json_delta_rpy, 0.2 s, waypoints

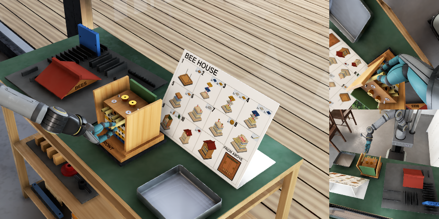R 546 -319 160, 100 2 -4, -4 0 -100, 2, tips 13 31 104, 20 46 106, 5 47 105. Base. Camera -93 -1333 1131, 51 61 -60, 77 -64 1

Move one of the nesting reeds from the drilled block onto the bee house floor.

{"arm": {"position": {"x": 18.2, "y": 1.8, "z": -34.3}, "grip": 0.00, "thumb": {"thumb_x": 0.7, "thumb_y": 7.8, "thumb_z": -2.1}, "index": {"index_x": -1.5, "index_y": -5.0, "index_z": -1.8}, "middle": {"middle_x": -0.1, "middle_y": -2.9, "middle_z": -1.3}}, "base": {"forward": 0.0, "left": 0.2, "turn_left": 0.0}}
